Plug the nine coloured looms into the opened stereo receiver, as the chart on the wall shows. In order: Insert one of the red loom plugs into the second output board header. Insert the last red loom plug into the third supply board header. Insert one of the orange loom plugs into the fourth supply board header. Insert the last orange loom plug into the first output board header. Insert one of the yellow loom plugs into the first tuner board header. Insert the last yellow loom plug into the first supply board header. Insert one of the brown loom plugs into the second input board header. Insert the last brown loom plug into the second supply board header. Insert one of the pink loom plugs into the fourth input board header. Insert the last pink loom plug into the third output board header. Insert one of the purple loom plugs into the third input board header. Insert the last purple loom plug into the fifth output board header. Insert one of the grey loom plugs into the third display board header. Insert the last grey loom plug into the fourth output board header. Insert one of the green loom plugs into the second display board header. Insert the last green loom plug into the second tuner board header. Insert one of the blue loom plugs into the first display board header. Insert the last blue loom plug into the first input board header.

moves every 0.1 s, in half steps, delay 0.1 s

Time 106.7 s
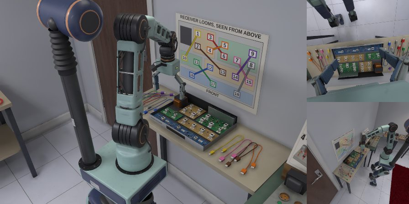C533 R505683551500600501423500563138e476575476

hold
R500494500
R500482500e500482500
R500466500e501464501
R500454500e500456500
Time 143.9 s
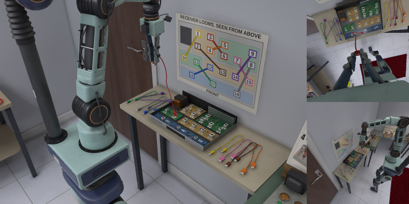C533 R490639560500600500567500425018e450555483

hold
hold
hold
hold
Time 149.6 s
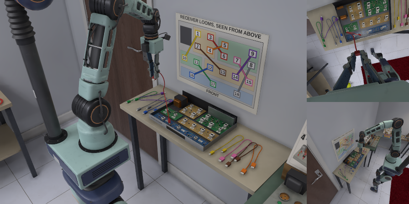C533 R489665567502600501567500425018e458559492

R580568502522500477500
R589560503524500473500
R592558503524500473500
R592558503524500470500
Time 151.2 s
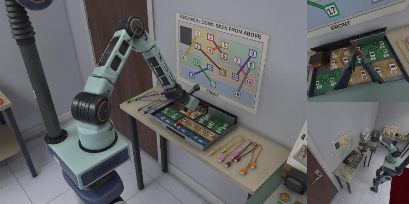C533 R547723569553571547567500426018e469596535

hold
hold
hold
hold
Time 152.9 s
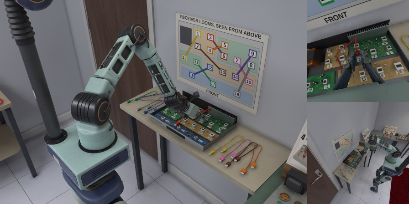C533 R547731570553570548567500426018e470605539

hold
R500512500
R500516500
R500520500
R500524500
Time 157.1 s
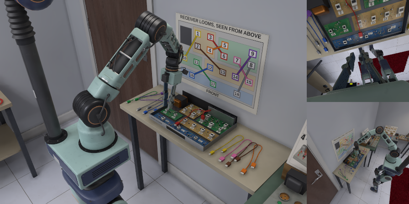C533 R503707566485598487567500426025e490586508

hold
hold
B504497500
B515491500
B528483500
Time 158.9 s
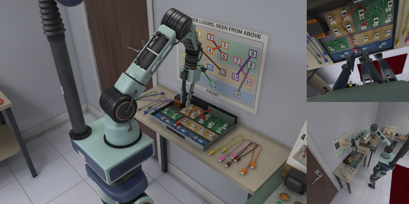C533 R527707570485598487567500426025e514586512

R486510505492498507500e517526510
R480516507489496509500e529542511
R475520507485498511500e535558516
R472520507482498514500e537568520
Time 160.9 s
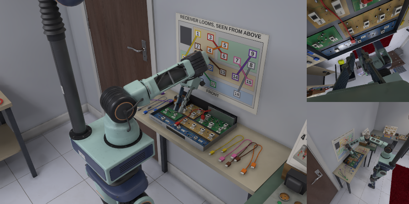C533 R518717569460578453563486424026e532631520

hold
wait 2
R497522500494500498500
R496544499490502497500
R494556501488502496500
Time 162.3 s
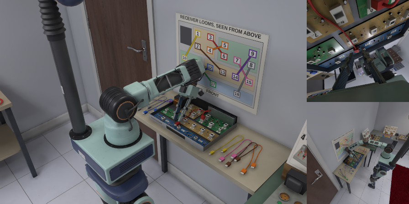C533 R517732569461575447562479424030e527643527

R498506499502500501500
R497514498503502502500
R498516499503502502500
R500514500
hold
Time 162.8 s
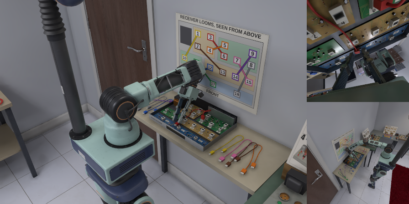C533 R516734568459575448562481424030e528644526

hold
R500500500500500500470
hold
hold
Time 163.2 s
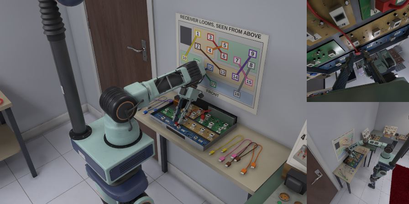C533 R516735568459575449562481423027e528645526

hold
hold
hold
hold
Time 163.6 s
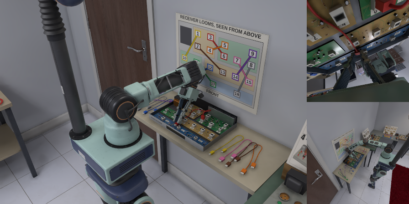C533 R516735568459575448562481424018e528645527

hold
R500472500
R500442500
R503426500501500498500
R504426501502498497500e511454481
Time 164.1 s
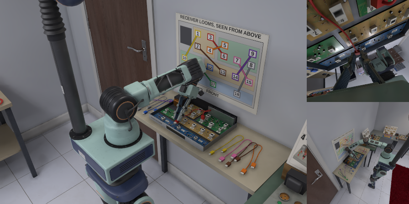C533 R516729568459576449562481423018e529640525

R510434510509498491500e510444473
R517446515517498483500
R523468517523496479500
R524486518527496477500
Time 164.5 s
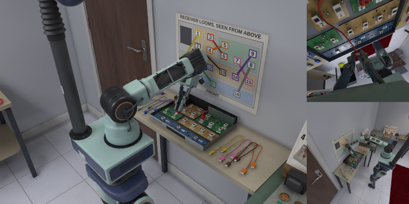C533 R519715570466582454561482423018e531627520

R525496520527496477500
R525496520526496474500
R525496520526496474500
R526496519526496474500
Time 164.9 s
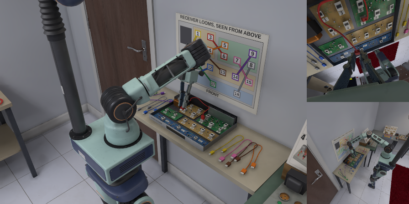C533 R524713574483594470561486422018e532615513

R526494519526496474500
R526494519526496474500e496458468
R525494520526496474500e495462469
R525496520525496476500
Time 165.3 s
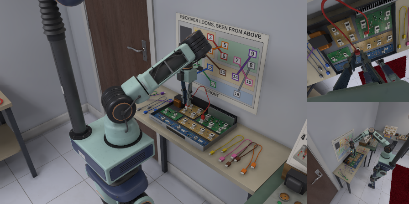C533 R529712579503599489561490422018e531605506

R525496520526496474500
R526494519528496476500
R526492519528494476500
R525494520526494474500
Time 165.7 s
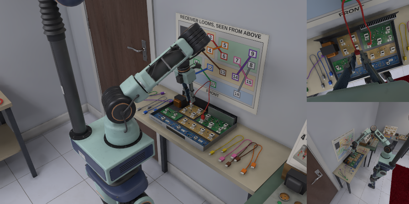C533 R535711583521597509562494422018e529596502

R525494520526496474500
R523494519526496474500e486482502
R524494518526496474500e496494499
R523496519525496476500e507510500
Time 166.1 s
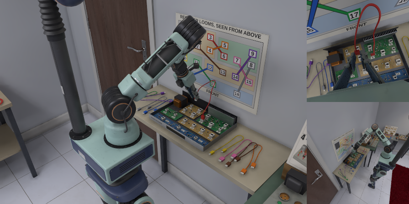C533 R540710587538588529564497423018e524590501

R523512519525496476500
R521532518524496478500
R513552512516496485500
R507564508508498493500
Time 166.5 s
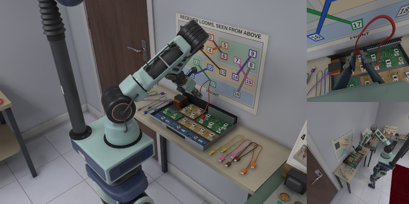C533 R545713591550574544566500425018e529597502

R502558504
R500544500
R500522497
R501508498
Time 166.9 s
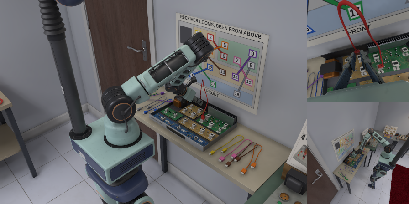C533 R545725592552571547567500426018e533608506

hold
hold
hold
R498506499501500498500
R498514499
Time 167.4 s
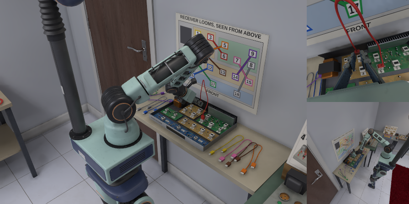C533 R545726592552571547567500426018e533609506

R497520498e509524501
R498520499
R501514498
R500510500
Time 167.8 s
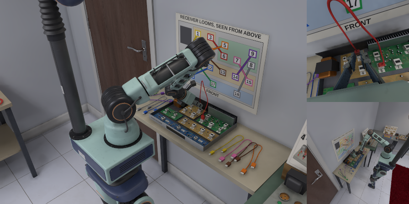C533 R545729591553571547567500426018e535613507

R502508501
R500510503
R500512500
R500512500
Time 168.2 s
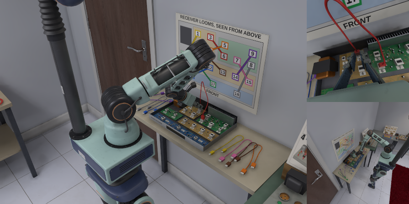C533 R545731592552571548567500426018e535615507

R501512498
hold
hold
hold
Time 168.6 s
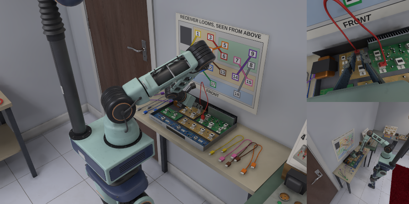C533 R545732592553570548567500426018e535616507

R502512501
R502516501
R503520500
R503524500
hold
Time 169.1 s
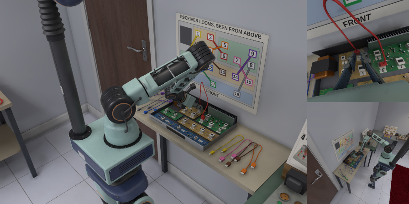C533 R545733592553570548567500426018e536617508

R500516500
hold
hold
R500518500
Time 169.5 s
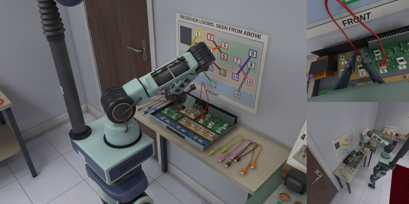C533 R545734592553569548567500426018e536618508

R500520500
hold
hold
R500510500
R500502500495500504510
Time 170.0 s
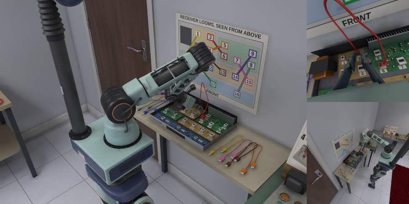C533 R545734592554569549567500426018e536618508

R500500500496500502507
hold
hold
R497496498
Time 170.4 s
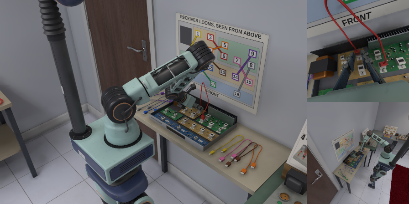C533 R545734592553571547567500426025e535617508

R487480488e499482487
R473458476e497466480
R463438466
R457422464
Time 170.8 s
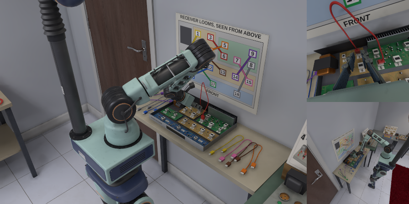C533 R542729589553571547567500426025e535613506

R460414463
R466406468e464412461
R475400480
R485400487
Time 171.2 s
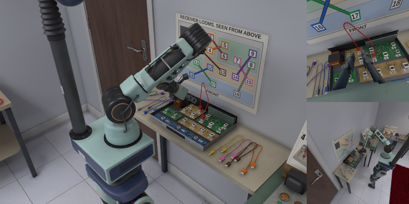C533 R534710581553571547567500426025e529595499

R487412491
R489432492
R494458495
R497480498
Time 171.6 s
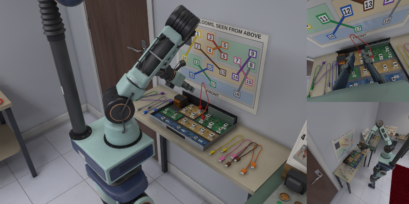C533 R531692579553571547567500426025e516577491

R501492498
R500498500
R500500500
hold
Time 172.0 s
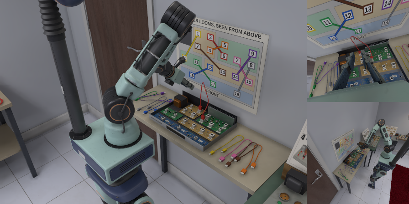C533 R530689578553571547567500426025e514574489

hold
B500498500
B500494500
B500490500
B500486500
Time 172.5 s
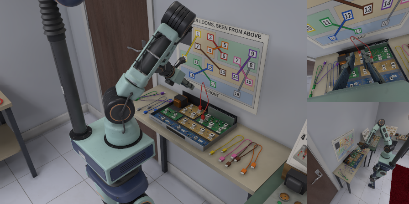C533 R531689578553571547567500426025e515574489

B500482500
B500478500
B500475500
B500471500
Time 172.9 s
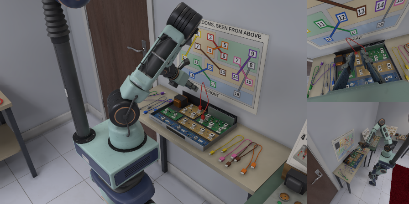C533 R536689572553571547567500426025e519574483

B500469500
B500466500
B500465500
B500463500
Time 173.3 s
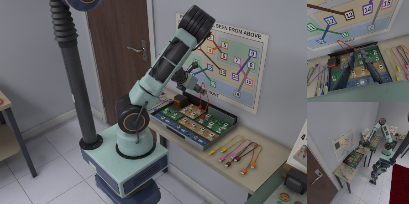C533 R545689562553571547567500426025e528574473

B500463500
B500462500
B500462499
B500462499
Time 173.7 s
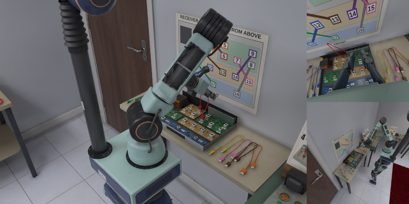C533 R555689550553571547567500426025e539574461

B500464500
B500464500
B501467500
B501469500
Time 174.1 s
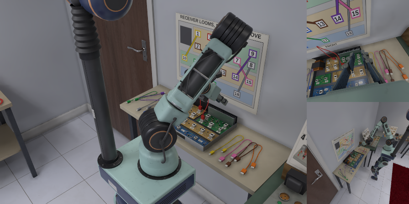C533 R566689537553571547567500426025e549574449

B500472500
B500475500
B500478500
B500481500
